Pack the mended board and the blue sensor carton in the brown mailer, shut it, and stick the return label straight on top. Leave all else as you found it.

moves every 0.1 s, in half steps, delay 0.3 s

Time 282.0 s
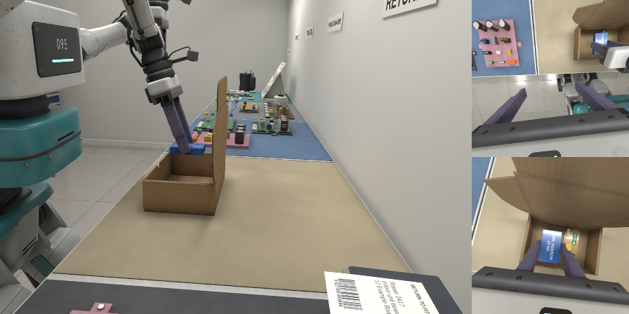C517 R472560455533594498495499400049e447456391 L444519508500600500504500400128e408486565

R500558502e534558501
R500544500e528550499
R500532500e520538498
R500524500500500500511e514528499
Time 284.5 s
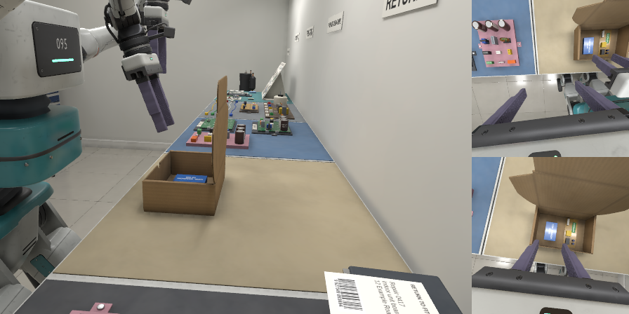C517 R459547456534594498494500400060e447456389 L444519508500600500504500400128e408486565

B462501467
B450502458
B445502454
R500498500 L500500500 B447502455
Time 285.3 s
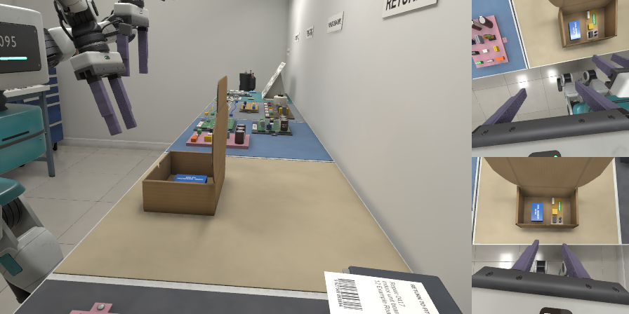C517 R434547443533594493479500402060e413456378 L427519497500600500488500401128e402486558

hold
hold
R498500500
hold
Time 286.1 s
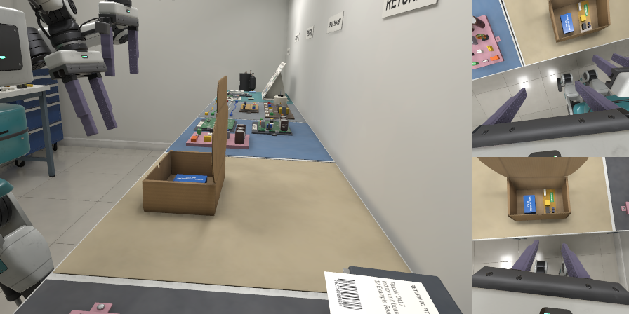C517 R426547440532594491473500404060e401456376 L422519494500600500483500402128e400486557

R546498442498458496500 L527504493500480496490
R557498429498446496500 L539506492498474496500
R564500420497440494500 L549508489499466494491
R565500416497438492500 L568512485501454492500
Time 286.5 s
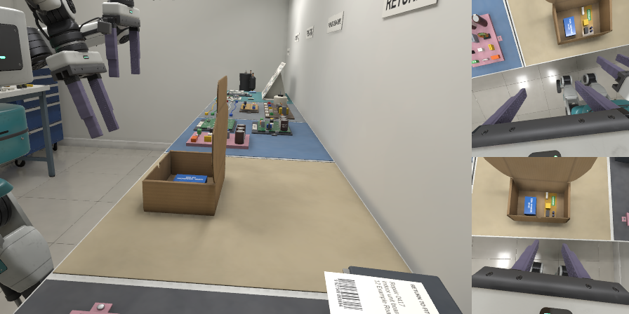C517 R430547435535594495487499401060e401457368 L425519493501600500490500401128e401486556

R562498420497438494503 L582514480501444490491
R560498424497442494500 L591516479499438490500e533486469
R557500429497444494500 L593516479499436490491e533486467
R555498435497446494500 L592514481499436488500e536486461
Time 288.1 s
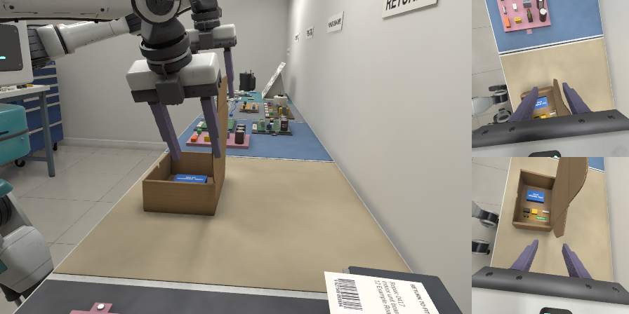C517 R485545396518590541598486489063e406490335 L489531479515598516599486490064e428480522

R502500498
hold
R500502500 L500502498
R501508510 L500512498
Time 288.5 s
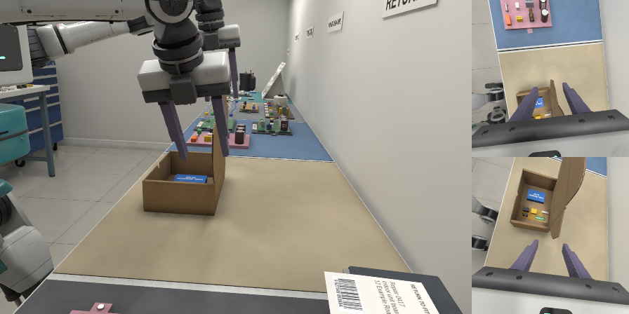C517 R487545396516589542599485494063e407491338 L491531479516597517599485494064e429480520

R502514520498500500497 L500526500500502500496
R503520530 L500536502
R501522532 L500538500498500500494
R501520528 L500534500498500500500
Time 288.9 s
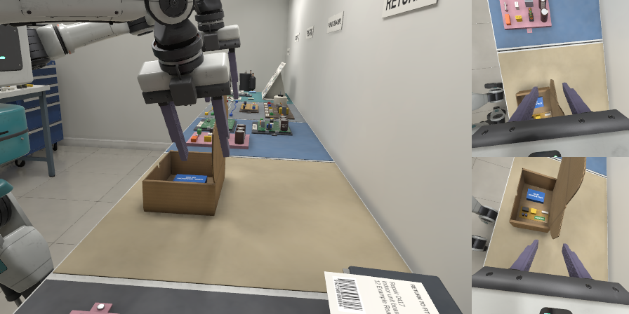C517 R487545397517589542599484493063e408491338 L491532479516597517599484494064e429480520

R502516524500500498460 L500526500500502500460
R501510514500500500460 L500514498500502500460
R500502504500500500461 L498506500500500500463
L498502500
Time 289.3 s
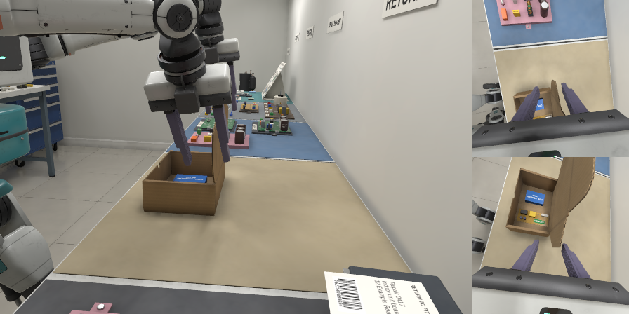C517 R488550403517590541599484494060e410493342 L491539479517597516599484494058e429484522

hold
R500500500
hold
hold
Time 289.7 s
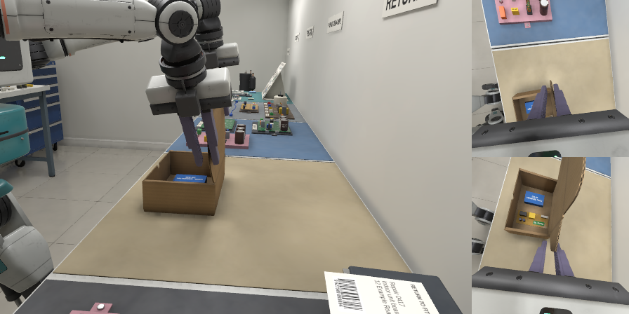C517 R488551405517590541599484494016e410493343 L491541479517597516598484493018e429485523

R500500500500502500500e496492498 L500498500500498500500
R496500500502512500500 L496500500498490500500
R492502501504522498500 L494500499496480500500
R490502503504526498500 L490500499496472500500
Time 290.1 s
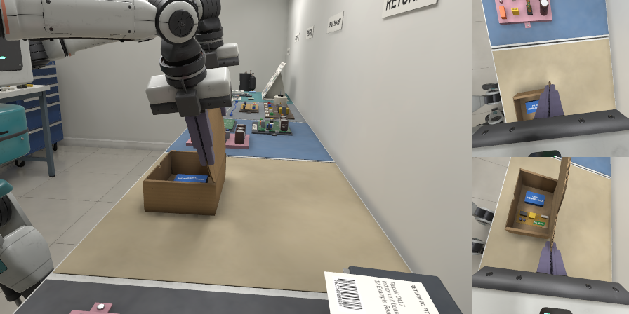C517 R488551405517590541599484494002e410493343 L491542479517597516599484493002e429485523

R488502503506530499500 L488500499494468501500
R485502505506536501500 L488502497494464501500
R485504505506540501500 L486502497494460501500
R485504509508544499500 L484502494492454501500e500494498
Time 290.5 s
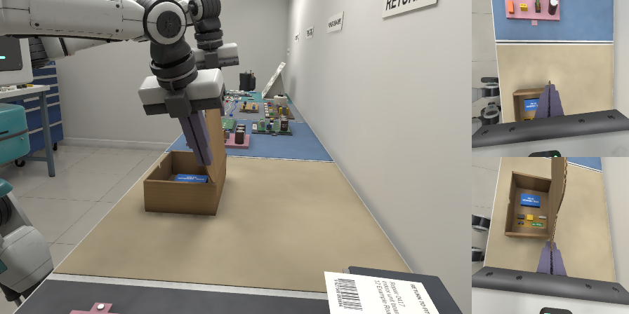C517 R486551405523589540597484480002e407491338 L490542479515598516598484507002e429485523

R483504510508550499500 L483502492492450501500
R482502514508556499500 L483500490490444501500
R484502517508560499500 L483502488490440503500
R484504520510562499500 L483502486490438503500
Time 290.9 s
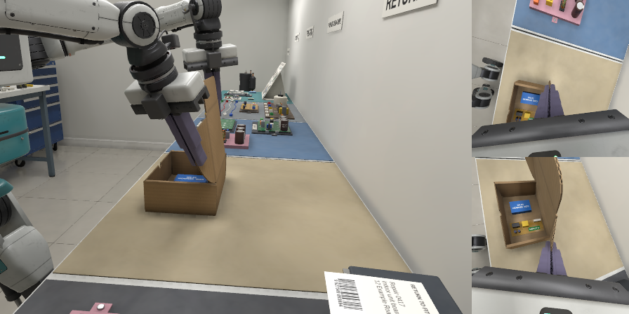C517 R483552407535587536586485451002e404486333 L487542478510598515592485536002e429484523

R486504521510564499500e509458547 L484502482490436501500
R488504523510562497500e512464556 L484504480488436499500
R490506523509560493500 L484504482488440495500
R490510521510554485500 L482508482487446489500
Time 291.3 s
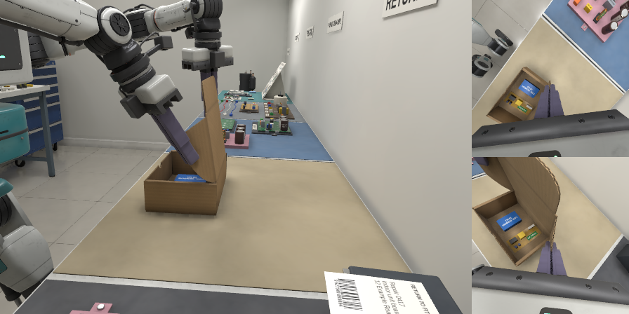C517 R480552410549584523557490418002e402478336 L483543476504599511568490573002e429485523

R488512519508548479500 L480510484486452482500
R488514515509540475500 L477512488486462477500
R489518511507530473500 L479516492486470475500
R491520507503518472500 L480520496491482473500e471506545
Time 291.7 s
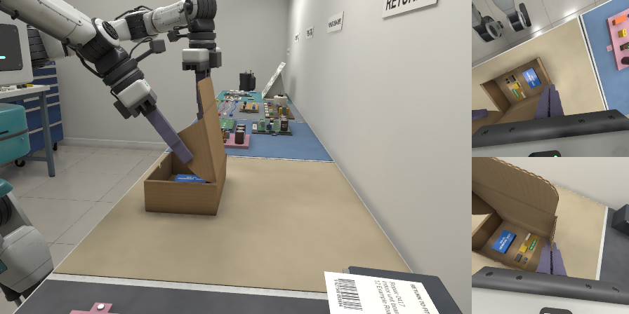C517 R477553415561579506516495401002e406472348 L480544472506600504529495596002e428486526

R492520503501510472500 L482520500493492473500e472504539
R492518499497502474500 L482518500496500476500
R492516497496500478500e511520527 L486518503498502478518
R496512498497500486500 L492510501499502488500
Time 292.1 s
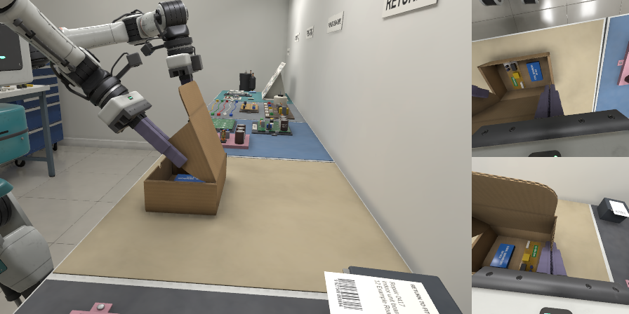C517 R475556418576565495493500400002e410475357 L475548470525597499507500600002e422487537

L496504500
hold
hold
hold
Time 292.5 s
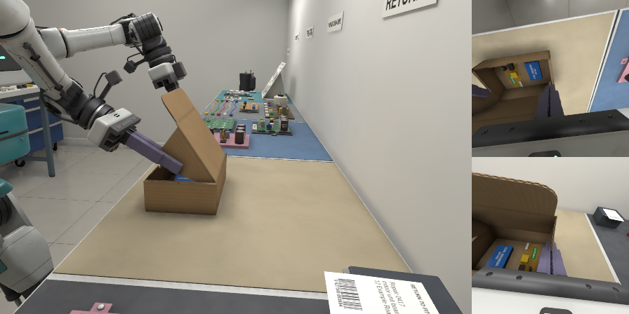C517 R473559418586551495494500400002e412479362 L472551470541591497507500600002e418489542

L500498502
L494484501
L486468503
L479452506500504500500
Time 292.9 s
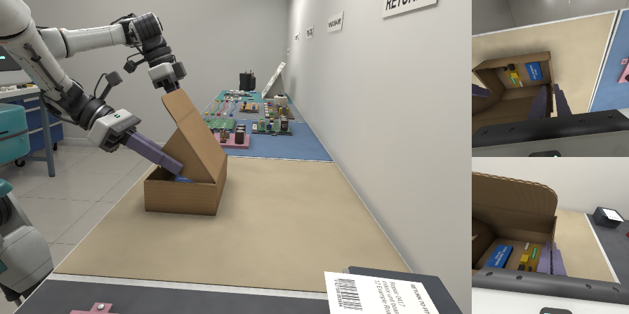C517 R473560417586551494493500400002e412479362 L472551470540591497507500600020e418489542

L476442516502510502505
L482444540508526505500
L492452559511544509509
L511452553511552511500
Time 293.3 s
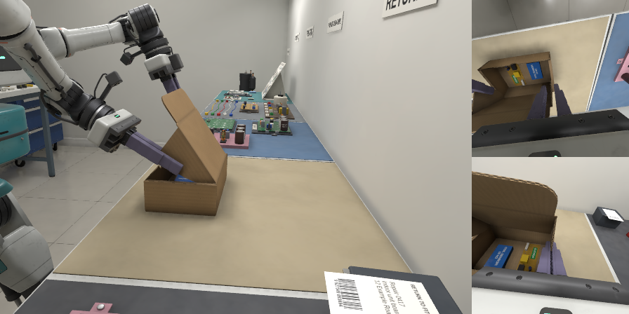C517 R473560417586551494493500400002e412479362 L469545471540591496508500600020e416487544

L527448533511554511503
L533452511511546509500
L532460497509538507500e523474470
L531466489510532505500
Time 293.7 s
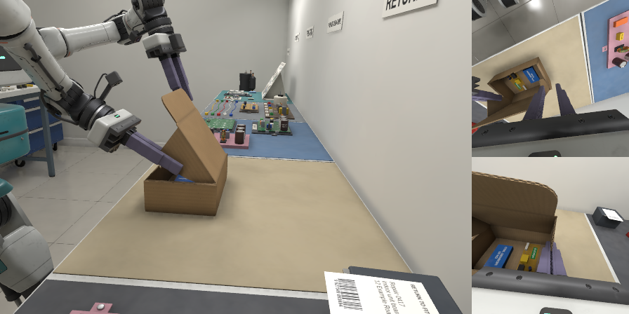C517 R473560417586551494493500400002e412479362 L468533481534594492536496593029e409486550

L530466483510532505507
L531468467509542507500
L533470449511552509504
L525484428513558509500
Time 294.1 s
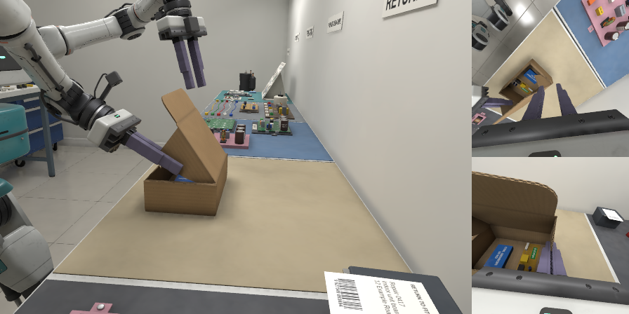C517 R473560417586551494493499400002e412479362 L475523481525596489562493578032e414482544

L515496413513558509509
L507504406513558509500
L504508404513558509500
L502510416511550507500
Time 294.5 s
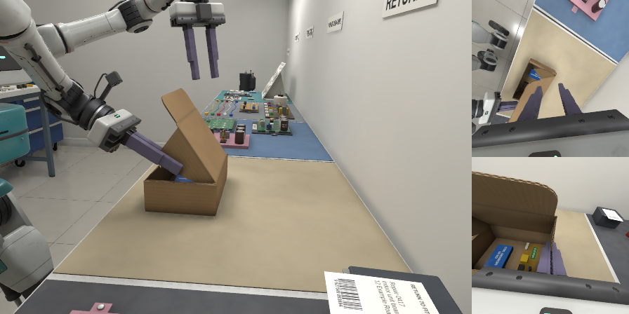C517 R473560417586551494493499400002e412479362 L481518471514599490587493549043e423477529

L503508432509540507500
L503504452508530505500
L503504468504520502500
L501502486
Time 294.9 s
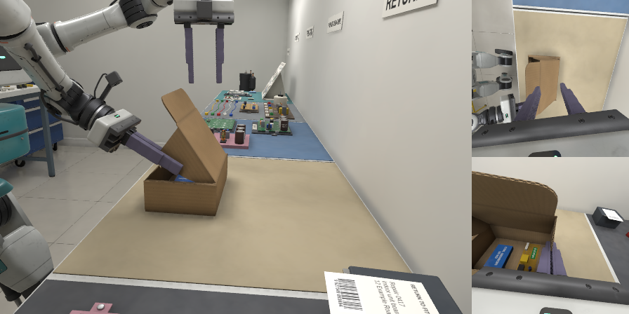C517 R473560417586551494493499400002e412479362 L482519451503600496600497509052e431475506

L502500496500502500500
hold
L500500500
hold
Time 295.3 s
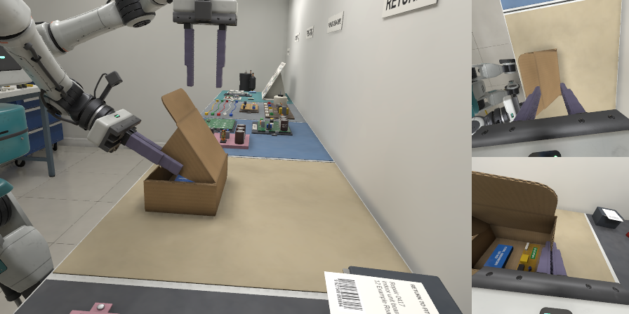C517 R473560417586551494493499400002e412479362 L482520443500600500600500493052e433475495

L500504500
L498516500500500498500
L494530501500500496500
L486532503
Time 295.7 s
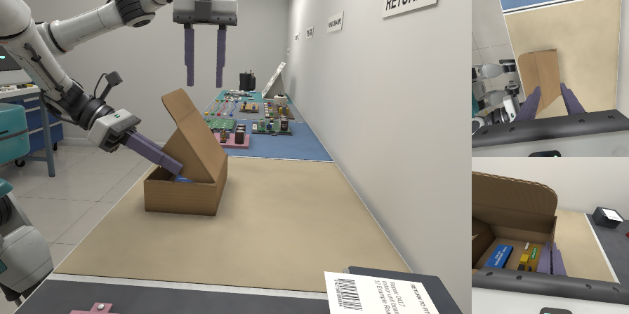C517 R473560417586551494493499400002e412479362 L483520443500600500600500493052e433475494

L480530502500500498500
L474526501
L470522503e495502532
L472524503
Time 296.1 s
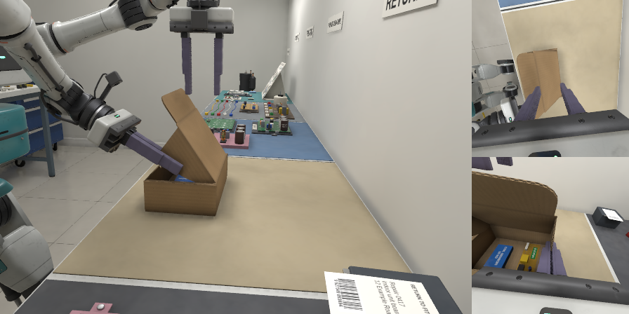C517 R473560417586551494493500400002e412479362 L481525443502600500600498493052e433477499

L476532502
L484540500
L492546501
L500550500
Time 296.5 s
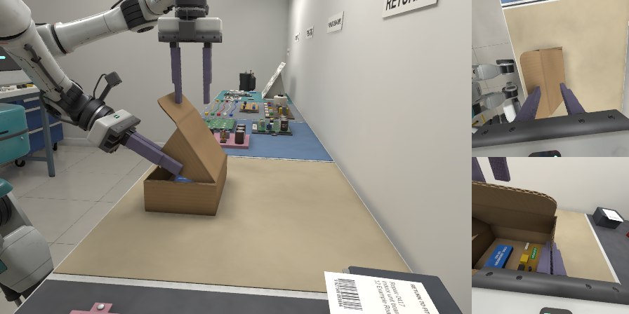C517 R473560418586551494494500400002e412479363 L475530444503600500600497493051e433478505

L508548501500502498479
L512546499
L514540499500500500500
L510528501
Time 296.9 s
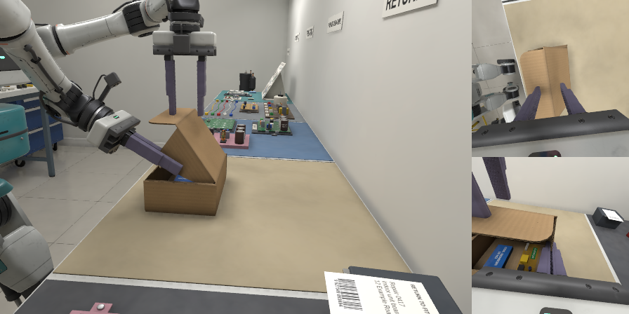C517 R473560418586551494493500400002e412479363 L473537444502600500600498493052e433482507

L508514501
hold
hold
hold
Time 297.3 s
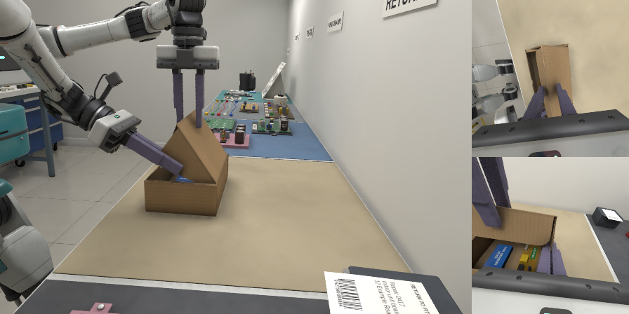C517 R473560417586551494493499400002e412479363 L474543444502600499600498492032e434485508

hold
R500500502500500500518
hold
hold
hold
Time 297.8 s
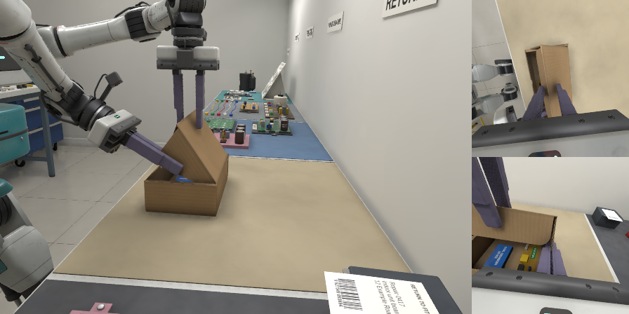C517 R473560417586551493493499400002e412479363 L474543444502600499600498492032e434485508

hold
hold
R492500499500500504500
R478500500501500508500
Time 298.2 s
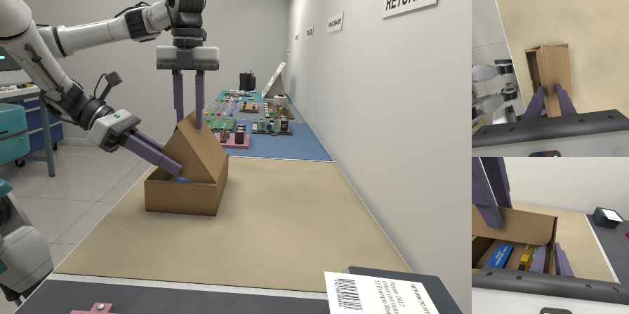C517 R473560418586551494493499400020e412479363 L474543444502600499600498492032e434485508

R460502502501500514500
R443502504502502520500e491480491
R438502494502502524500e486474478
R446500474501500528500e478470456
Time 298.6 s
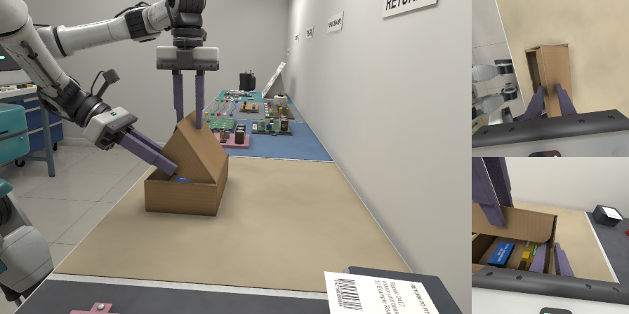C517 R470559418584554494493500400020e412478362 L474543444502600499600498492032e434485508

R461498450503500528500 L502510502501500494500
R477496431503502528500 L496518502500500484500
R487496434502502524500 L488526503499500472500
R493496453500500516500 L479536504498498462500
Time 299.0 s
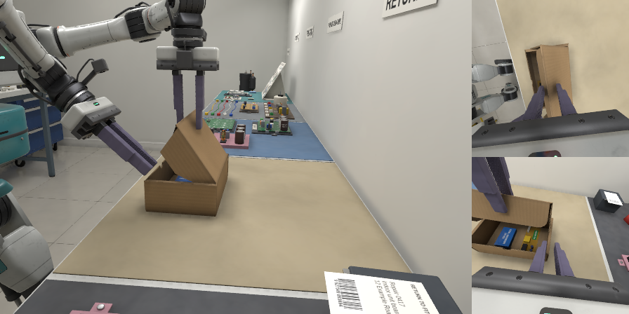C517 R457559414572569494493500400020e409473357 L474544444503600499600497492032e434485508

R497498474499500508500 L477542506498498456500
R499500488500500504500 L477544506497500453500
L479546504497500453500
L482548502496500455500
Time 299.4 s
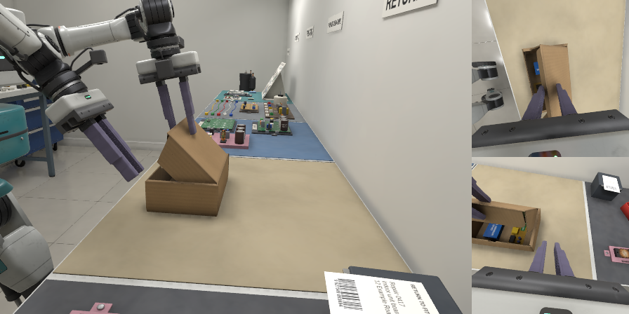C517 R454558402561579495492500400020e401470341 L470549444526597498596474493032e432485516

L486542501497500470500
L490530499498500496500
L492518501502500522505e500498498
L494508501504500543500e498490500
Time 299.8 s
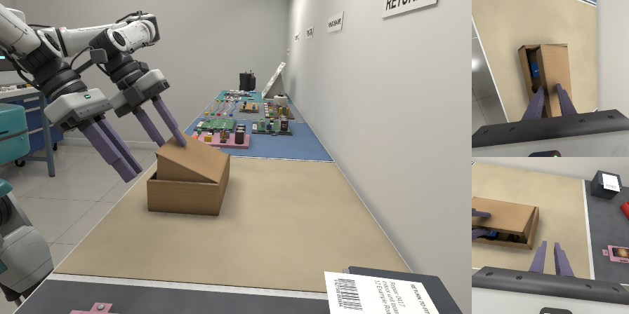C517 R454558401560580495492500400020e400470339 L466558445558582496581442494032e431488521

L492502501505500553519e501492494
L486504501504500557500
L482508500503500555522
L484516498503500549500
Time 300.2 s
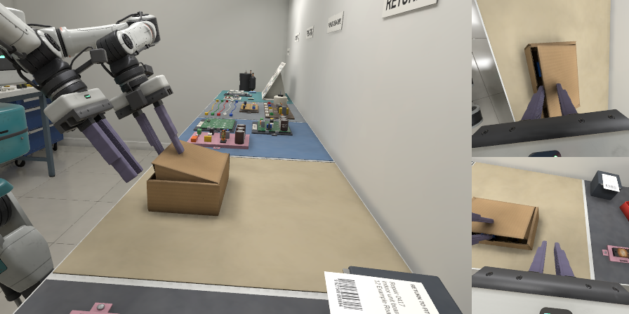C517 R454558401560580495492500400020e401470339 L464561445542591497590458493033e431489521

L488522499502500536500
L492528499500500520500
L498520502501500508500
L500512502
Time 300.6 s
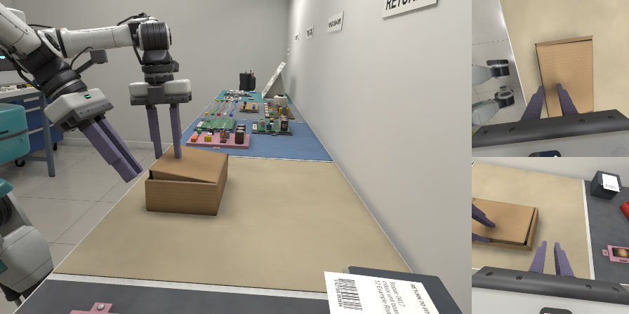C517 R454558401560580495492500400020e400470339 L461563445506600500600494492045e433490517

L500494500
L500474500
L502446500
R500500500 L500422500
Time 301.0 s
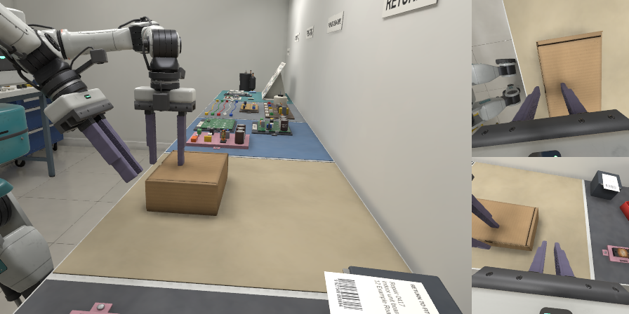C517 R454558401560580495492500400020e400470339 L461566445500600500600500492055e434493515

L500420500
L500438498
L500462500
hold
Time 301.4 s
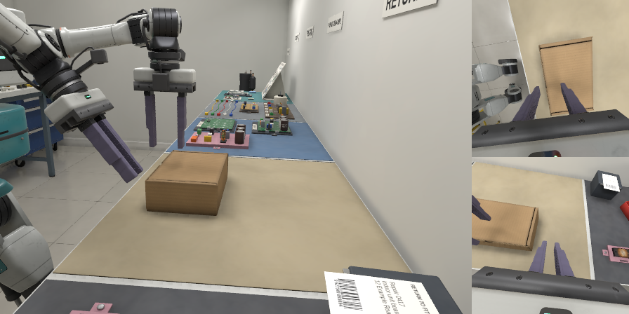C517 R454558401560580495492500400020e400470339 L461553445500600500600500492055e433488515

L500498500
hold
hold
hold
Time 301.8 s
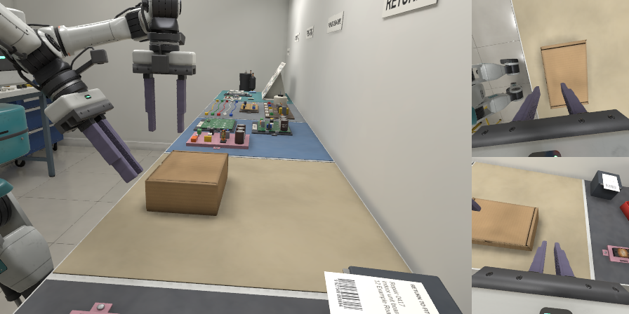C517 R454558401560580495492500400020e401470339 L461546445500600500600500492055e432484514

R509496491504504498500e495496493 L503500506500490500500
R520490480510510497503 L509500513498478500495
R536484465517518494500 L514500520498462500500
R549482453523526492506 L520502524500450500490e493492513
R563484438531532491500 L523502528500442500500
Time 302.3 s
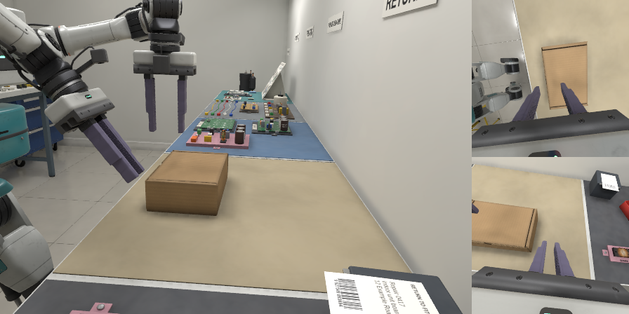C517 R456558400561579495490502401020e400470339 L461546446500600500600500498055e432484514

R572490427535536487509e470534441 L523500532500438500494
R576496421536538486500e473536449 L523500532500436500500
R576498421535538487504e478542456 L523502532500436500496
R576498421537538488500e482546462 L523502532500436500500
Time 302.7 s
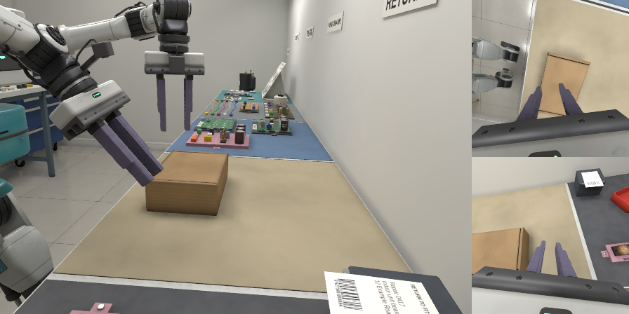C517 R467554389565576498470522407029e395474328 L465547451500600500593500536041e431483518

R576500419538540486503e487540473 L523502532500436500490
R576500419536540486500e490536479 L525500533500436500500
R576500419536538486503e495536485 L525500533500438500500
R576500419536538486500 L521502530500442500500
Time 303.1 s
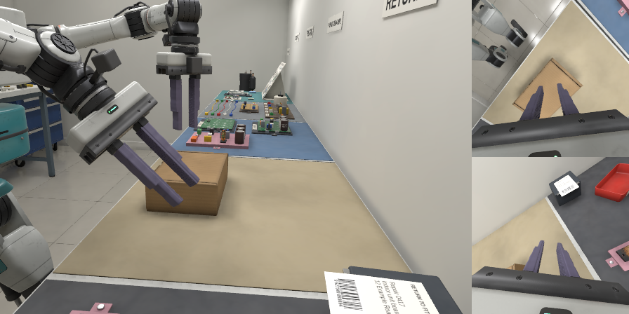C517 R484554371571570498449549429036e390483319 L470547458500600500566500575027e429483521

R576500419536538486506 L517502526500448500500
R574500419537538488500 L514500522500460500500
R572504423535538487500e519530512 L511500515500472500500
R563508434531534487500e522528516 L505500507502486500500
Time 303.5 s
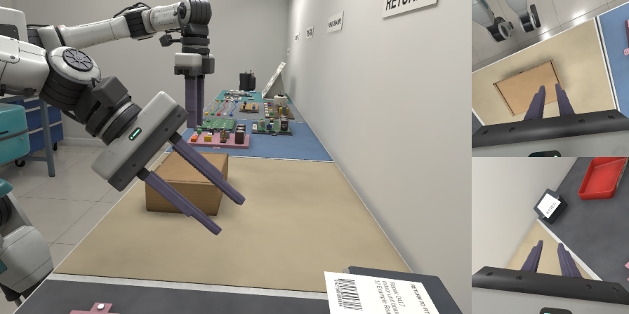C517 R501554353577564495439570463045e389491315 L475547465500600499526501597027e428483524

R551514451525528488500e518528516
R534518465517520492500 L500500498500500500500
R520516482511512495500 L500500500
R509510493
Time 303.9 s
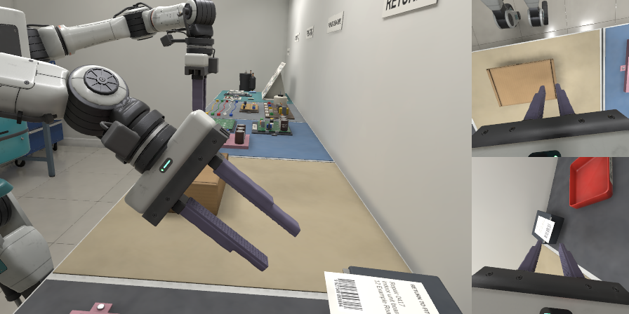C517 R515556337580559489441581499045e393498317 L477547468500600500508500600027e428483525

hold
R502500502500500500500
hold
hold
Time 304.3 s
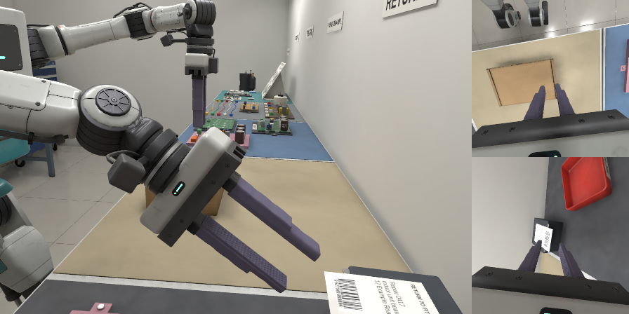C517 R519559333581557487443582509045e395502319 L477547468500600499508501600027e428483525

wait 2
R508502499
R520504498
R528508497
R531508495
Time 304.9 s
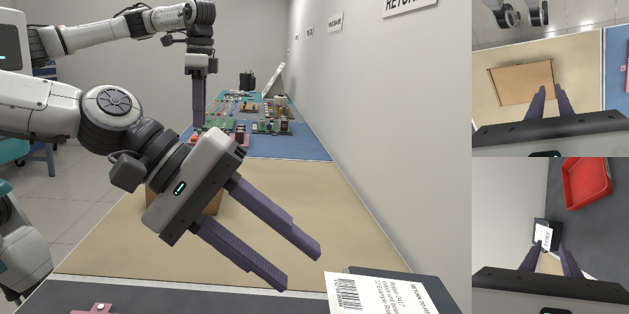C517 R519559333581557487443582509045e395502320 L477547468500600500508500600027e428483525

R531508495
R531508495500498498500
R527506495
R521506496
